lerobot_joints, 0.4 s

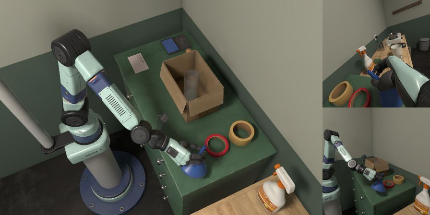R joints 18 15 -43 116 136 25 -72, 417 -438 1035, 84 -8 -54, 0 -99 13, 12, tips 16 34 124, 24 61 125, 6 61 125, -10 41 57, -21 41 52. Camera 151 -807 2014, 18 52 -83, 91 -40 -6
{"j1.pos": 17.5, "j2.pos": 15.4, "j3.pos": -42.6, "j4.pos": 115.8, "j5.pos": 136.0, "j6.pos": 25.1, "j7.pos": -71.6, "grip.pos": 12, "thumb_x.pos": 15.5, "thumb_y.pos": 33.9, "thumb_z.pos": 123.8, "index_x.pos": 24.0, "index_y.pos": 60.5, "index_z.pos": 124.8, "middle_x.pos": 5.9, "middle_y.pos": 60.9, "middle_z.pos": 125.3, "ring_x.pos": -10.2, "ring_y.pos": 40.9, "ring_z.pos": 57.5, "little_x.pos": -21.4, "little_y.pos": 40.9, "little_z.pos": 52.1}

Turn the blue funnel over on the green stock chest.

{"j1.pos": 17.6, "j2.pos": 13.8, "j3.pos": -33.9, "j4.pos": 108.4, "j5.pos": 126.6, "j6.pos": -0.8, "j7.pos": -72.9, "grip.pos": 0, "thumb_x.pos": 16.7, "thumb_y.pos": 48.8, "thumb_z.pos": 118.4, "index_x.pos": 22.7, "index_y.pos": 53.1, "index_z.pos": 122.4, "middle_x.pos": 5.5, "middle_y.pos": 52.5, "middle_z.pos": 121.9, "ring_x.pos": -10.1, "ring_y.pos": 42.1, "ring_z.pos": 56.2, "little_x.pos": -21.2, "little_y.pos": 41.4, "little_z.pos": 51.5}
